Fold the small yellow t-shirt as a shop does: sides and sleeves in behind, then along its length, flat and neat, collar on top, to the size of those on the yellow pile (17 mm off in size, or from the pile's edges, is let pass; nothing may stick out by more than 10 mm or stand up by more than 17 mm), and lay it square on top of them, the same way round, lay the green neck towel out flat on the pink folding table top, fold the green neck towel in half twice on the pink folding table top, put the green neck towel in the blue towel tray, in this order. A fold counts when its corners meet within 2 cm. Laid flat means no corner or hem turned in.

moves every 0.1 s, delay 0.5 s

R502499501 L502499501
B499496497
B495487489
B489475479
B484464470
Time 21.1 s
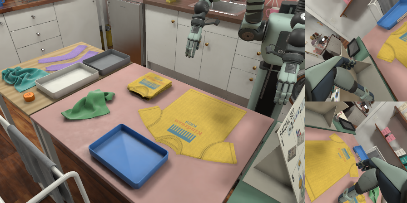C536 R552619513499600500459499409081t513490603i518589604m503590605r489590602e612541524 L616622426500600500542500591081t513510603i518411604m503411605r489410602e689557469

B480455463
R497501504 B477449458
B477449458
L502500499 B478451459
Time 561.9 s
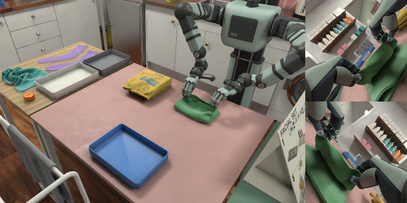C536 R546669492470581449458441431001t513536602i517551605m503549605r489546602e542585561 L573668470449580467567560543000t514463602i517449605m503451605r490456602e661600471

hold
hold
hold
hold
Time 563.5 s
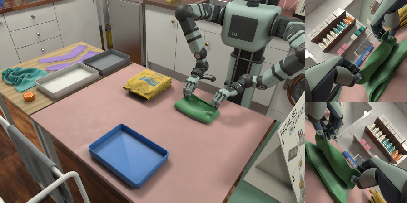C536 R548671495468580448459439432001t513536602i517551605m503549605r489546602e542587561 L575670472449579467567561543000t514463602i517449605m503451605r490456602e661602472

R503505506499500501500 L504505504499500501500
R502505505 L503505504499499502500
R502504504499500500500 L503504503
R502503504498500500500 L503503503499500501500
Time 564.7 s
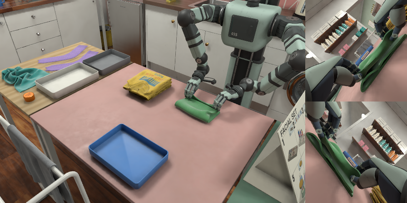C536 R551677500467576445460436435001t513536602i517551605m503549605r489546602e545592557 L579675475446576465564564541000t514463602i517449605m503451605r490456602e657611473

L501505501503500496500
L501504501501500497500i500513496
hold
hold
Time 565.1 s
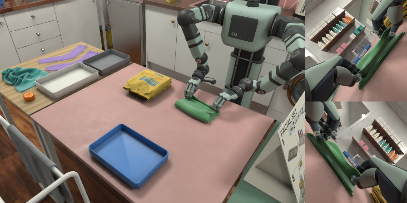C536 R551677500467576445460436435001t513536602i517551605m503549605r489546602e545592557 L578678475451581468568559544000t514463602i517449605m503451605r490456602e658608473

R501499502 Lr500501500
R502498502
R502497503 Li499514495
R502497504
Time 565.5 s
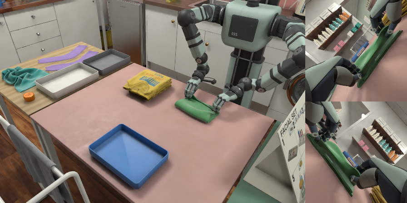C536 R551677500467576445460436435001t513536602i517551605m503549605r489546602e545592557 L578679475454583470570555545000t514463602i517449606m503451605r490456602e659606473

R502498503
R502499503
R502500504
R502501504
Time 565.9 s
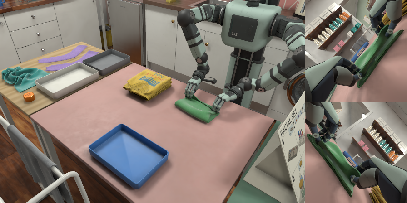C536 R551676500467576445460436435001t513536602i517551605m503549605r489546602e545592557 L578679475454583470570555545000t514463602i517449606m503451605r490456602e659606473

R502501503
R502501502
R501501502
hold
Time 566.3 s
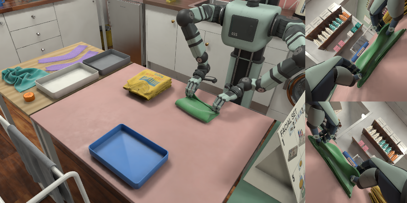C536 R552676502467576445460436435001t513536602i517551605m503549605r489546602e544593558 L578679475454583470570555545000t514463602i517449606m503451605r490456602e659606473

hold
L501502501
R500500501501500500500 L501501501501500499500
L501500502
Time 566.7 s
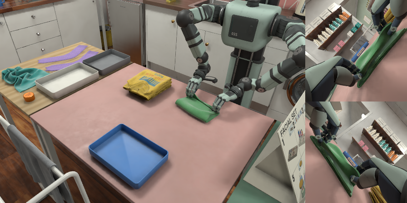C536 R553676502467576445460436435001t513536602i517551605m503549605r489546602e544593558 L578679475454583470570555545000t514463602i517449606m503451605r490456602e659606473

Rt502512495i500490496m500494497 L502499502500500498500t501489495i500513495
R501499502501500499500t502510496i500491497 L502499502t501491497i500511497m500504499
R502499502t501509497i500492498m500495498 L501498502501501499500t500493497i501510497
R502500502501500499500t501505498i500494498m500496498r501500500 L501498502501501499500t500496498i501508497m500502499r500499500
R502500503t500497501i500498499m500499499r500504500 L502498502501500498500t499503501i500504499m500500499r500495500
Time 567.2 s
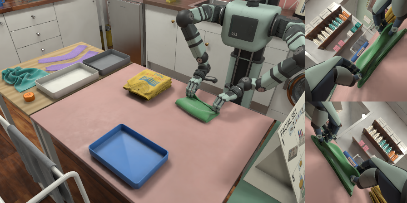C536 R553677502467577445460436434001t513536602i517551605m503549605r489546602e543593558 L578679475454584471570554546000t514463602i517449606m503451605r490456602e660606472

R502499503502500499500t500491502i500502500m500503500r500507500 L502497503t499509502i500499500m500497500r500492500
R502499503502500499500i500501500m501501500r500505500 L502497503501500499500m500498500r500494500
R503499504502500499500t499489502i500505501m501505500r500506500 L503498504501500498500t499511501i500495499m500495500r500493500
R505499505502500499500t500496501i500501501m500501500r500502500 L504497505501500498500t499503500i500499499m500499500r500498500
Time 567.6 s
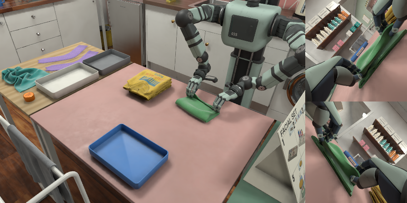C536 R554677503468578447459438433002t513535603i517551605m503550606r489546602e542593559 L579678475456585472572553546001t514464603i518450606m503452605r490456602e661604472

R505499506503500498500t500496500i500504500m500504500r500504500 L504497505501500498500t500504500i500497500m500497500r500496500
R505498506503500498500t500500499i500500499m499500500r500501500 L504497504501500498500t500501500r500498500
R506498505504500498500t500497500i500503500m500504500r500504500 L503496505502500497500t500504500i500495500m500495500r500495500
R506497505504500497500t500499500i500501500m500501500r500501500 L503496505502500497500t500501500i500498500m500498500r500499500
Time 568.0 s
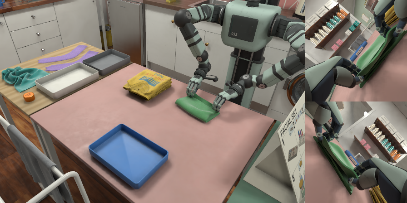C536 R554677504469580448459440432011t513528604i517552605m503552606r489552602e541593560 L580677476458586473573550547009t513471604i518449606m503449605r490449602e662602472

R506496506505500496500t500496500i500504500m500504500r500504500 L503495505502500496500t500504500i500496500m500496500r500496500
R506495506506500496500t500499500i500501500m500501500r500501500 L503494505502500496500t500501500i500499500m500499500r500499500
R505494504505499497500t500496500i500504500m500504500r500504500 L503493504502500496500t500505500i500496500m500496500r500495500
R504493502505499497500t500499500i500501500m500501500r500501500 L501492503503501496500t500501500i500499500m500499500r500499500
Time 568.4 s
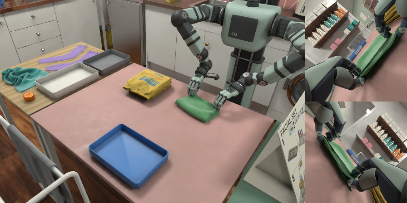C536 R556676506471583452457444429018t513524604i517554605m503555606r489555602e537595564 L581676478461588475574547548017t513476604i518446605m503446605r489445602e664600471

R505491499505499496500t500496500i500504500m500504500r500504500 L500492501503501495500t500504500i500496500m500496500r500496500
R501491499505500496500t500499500i500501500m500500499r501500500 L500493500503500495500t500501500i500499500m500499500r500499500
R501489496504499498500t500496500i500503500m500503500r500503500 L499493500503500495500t500503500i500497500m500497500r500498500
R499490497504499498500 L498493499502500496500
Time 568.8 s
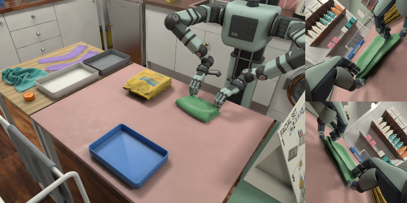C536 R559675508476589460454454424024t512521605i517558605m503558606r489558602e528605577 L582674480466592478577540550024t512479604i518442605m503442605r489442602e667596471

R498489497504500498500 L498492498502500496500r500498500e496496501
R498487496503500499500i500501500 L498493498502500496500e496494502
R495490499503501498500 L498493498502500496500e493493502
R492497504503502498500e541539501 L499495499
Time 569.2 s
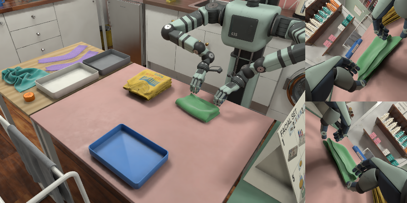C536 R560672508481592467452462421029t512519605i517560605m503560605r490561602e526622589 L582671480472594483579533551029t512481604i518440605m503440605r489439602e668593471

R495500504502502499500e522521507
R499499502e505506510
Re497500511
Re496499510
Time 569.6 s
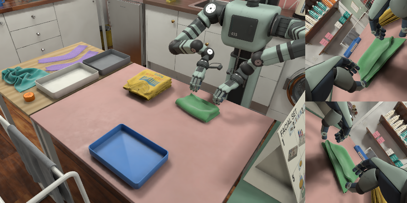C536 R559668506485595473452469418033t512516605i517562605m503562606r489563602e544653594 L581668479478597486581526552033t512483604i518438605m503438605r489437602e666589472

Re496499510
L500499501
R501498501e496499508
Re497499509
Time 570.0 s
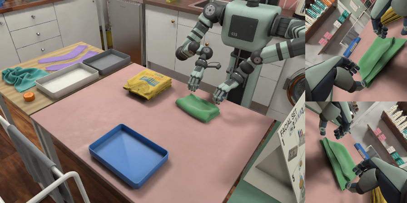C536 R557668507485596476450472418034t512516605i517562605m503562606r489563602e550659596 L581668479479597486582525552033t512483604i518438605m503438605r489437602e666589472

R500495498501500500500e509507503 L499497500501500498500
R497491497503500498500e526517497 L497493499502500497500
R495492498504500497500 L496492498502500496500
R495493499504500498500 L497492497502500496500
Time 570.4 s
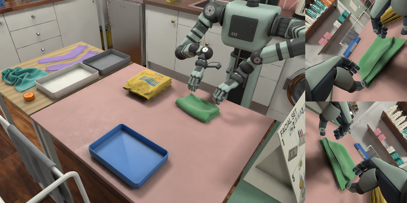C536 R557668507485596475450471418034t512516605i517562605m503562606r489563602e550660600 L581668479479597486582525552033t512483604i518438605m503438605r489437602e666589472

R496495499503500499500e512504490 L498494498502499497500
Re502500496 L499497500
L500499501500500500500
hold
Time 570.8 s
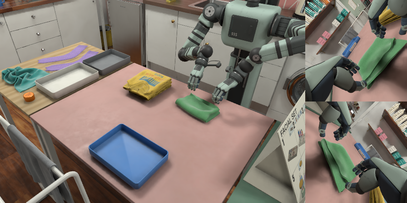C536 R556666507488597480450476417034t512516605i517562605m503562606r489563602e559666601 L580666478483598489583520553033t512483604i518438605m503438605r489437602e664586473

L501499501
hold
Re495497499
hold
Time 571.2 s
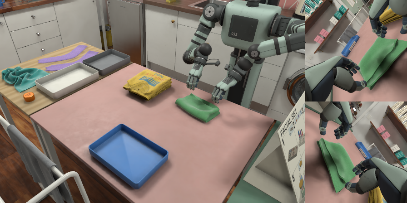C536 R555665506489598482449480416034t512516605i517562605m503562606r489563602e562667598 L579664477486599491583517554033t512483604i518438605m503438605r489437602e662585474

R500499501e492495498
Re490494497
hold
Re493495495
hold
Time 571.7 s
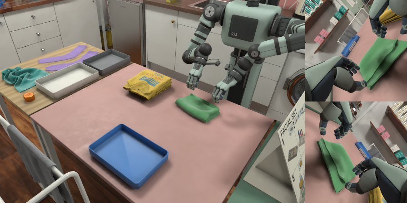C536 R555665506489598482449479416034t512516605i517562605m503562606r489563602e561666598 L579664478485598491583517553033t512483604i518438605m503438605r489437602e663585474

hold
hold
R498499498497501502500i500501500m500501500
R494499494494501503500t500499500r500501500
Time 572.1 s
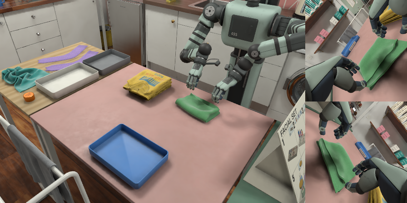C536 R555665506489598482449479416034t512516605i517562605m503562606r489563602e556663597 L579664478485598491583517553033t512483604i518438605m503438605r489437602e663585474

R491499491493501504500t500495500i500505500m500505500r500505500
R491499490492502505500t500499500i500501500m500501500r500501500
R490498489491502506500t500496500i500504500m500504500r500504500e478486504
R489499488490502506500t500499500i500501500m500501500r500501500e475482503
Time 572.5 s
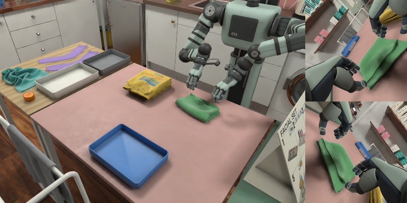C536 R555665506489598482449479416034t512516605i517562605m503562606r489563602e556663597 L579664478485598491583517553033t512483604i518438605m503438605r489437602e663585474

R490499489491502505500t500496500i500504500m500504500r500504500e476479499
R491499490492502505500t501499500i500501500m500501500r500501500e480479496
R492499491492501505500t501496500i500504500m500504500r500504500e487485494
R494499493494501504500t500494500i500506500m500506500r500506500e494492495
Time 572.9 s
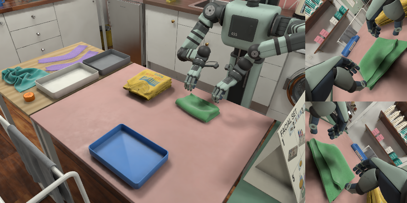C536 R551664502483595473449468420039t512513605i517565605m503565606r489566602e552661598 L579664478485598491583517553033t512483604i518438605m503438605r489437602e663585474

R497499497497501502500t500490500i500509500m500509500r500509500
R500499500498500501500t500489500i500511500m500511500r500511500
R501500501t500488500i500511500m500511500r500511500
Rt500488499i500509500m500511500r500510500
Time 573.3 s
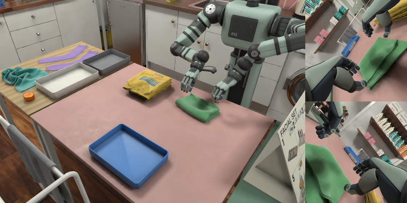C536 R545664496473588460451452428044t512511605i517568605m503568606r489568602e539650597 L579664478485598491583517553033t512483604i518438605m503438605r489437602e663585474

Ri500506499m500509499r500508499
Ri500504499e491488497
Re481473495
Re479467494
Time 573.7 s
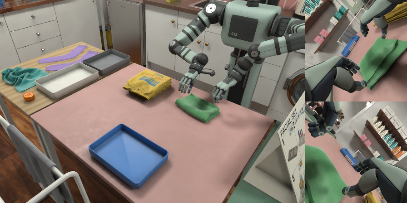C536 R544664494470585456452447430062t512502605i518577606m503576606r489577603e539649596 L579664477485598491583517553033t512483604i518438605m503438605r489437602e663585474

Re482469494
Re485470494
Re488471494
Re490471493
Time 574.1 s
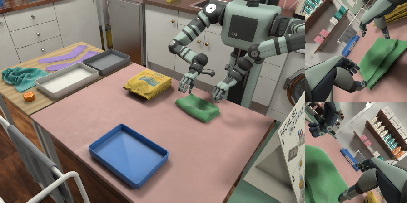C536 R544664494470585456452447430081t512491604i518585606m503588605r489588602e537647596 L579664478485598491583517553033t512483604i518438605m503438605r489437602e663585474

Re493474493
R502500502501500499500e495477493
Re497478492
Re499478489
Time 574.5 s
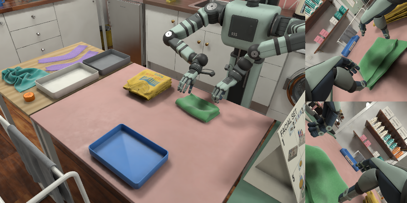C536 R544664494469584456452446431081t512491604i518586605m503589605r489589602e527628592 L579664478485598491583517553033t512483604i518438605m503438605r489437602e663585474

Re500478489
Re502479488
Re504478486
R500500501e506478485
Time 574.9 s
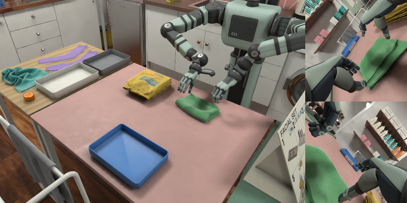C536 R544664494469585456452447430081t512491604i518586605m503589605r489589602e525616589 L579664478485598491583517553033t512483604i518438605m503438605r489437602e663585474

Re508478484
Re510476480
Re514475479
R501499500500501500500e517477477
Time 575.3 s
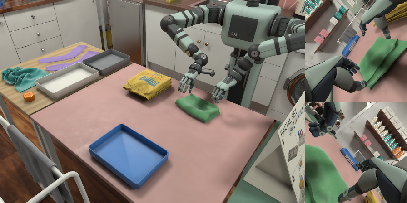C536 R544664494470585456452447430081t512491604i518586605m503589605r489589602e525607585 L579664477485598491583517553033t512483604i518438605m503438605r489437602e663585474

R500499501e512485484
R500499501
hold
hold
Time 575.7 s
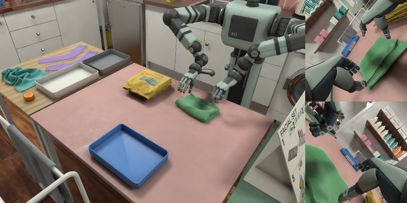C536 R544664494470585456452447430081t512491604i518586605m503589605r489589602e530594575 L579664478485598491583517553033t512483604i518438605m503438605r489437602e663585474

hold
R501501500502500499500
R501503499503500498500
R500504498504500497500
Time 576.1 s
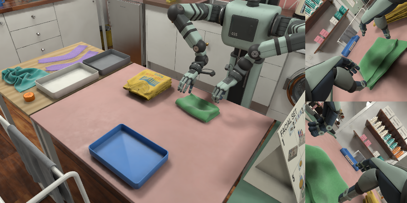C536 R544664494470585456452447430081t512491604i518586605m503589605r489589602e533590571 L579664477485598491583517553033t512483604i518438605m503438605r489437602e663585474

R500505498504500497500
R501506499504500497500
R501506499505500497500
R501506499504500497500
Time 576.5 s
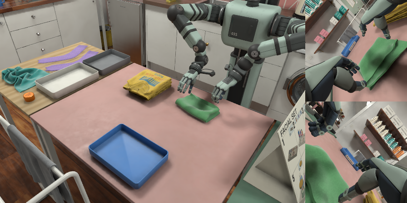C536 R544664494471586458451449429081t512491604i518586605m503589605r489589602e533590571 L579664478485598491583517553033t512483604i518438605m503438605r489437602e663585474

R501506500504500497500
R501506501504500497500
R501506501504500497500
R501505501503500498500
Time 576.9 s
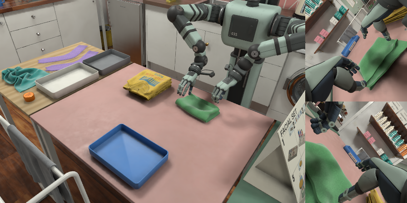C536 R544667493475590464449456426081t512491604i518586605m503589605r489589602e533591571 L579664478485598491583517553033t512483604i518438605m503438605r489437602e663585474

R502503502502500499500
R503501504
R504500505501500499500
R504500506
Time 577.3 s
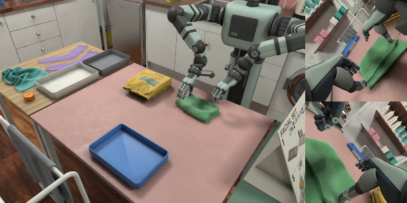C536 R544670493478593469447462424081t512491604i518586605m503589605r489589602e533592570 L579664477485598491583517553033t512483604i518438605m503438605r489437602e663585474

R505501506
R504501505501500500500
R504500504
R504500504501500499500
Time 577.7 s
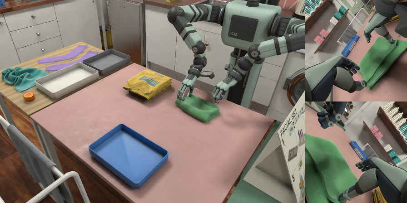C536 R545672493480594472446466423081t512491604i518586605m503589605r489589602e533593570 L579664477485598491583517553033t512483604i518438605m503438605r489437602e663585474

R504501504
R503501504
R503500504
R503500504501500500500
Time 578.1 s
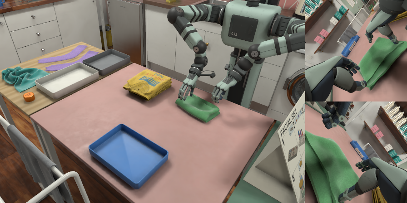C536 R546673495481595474446468422081t512491604i518586605m503589605r489589602e533593570 L579664478485598491583517553033t512483604i518438605m503438605r489437602e663585474

R502500503
R502500502501500499500t501499499
R502500503
R502500503
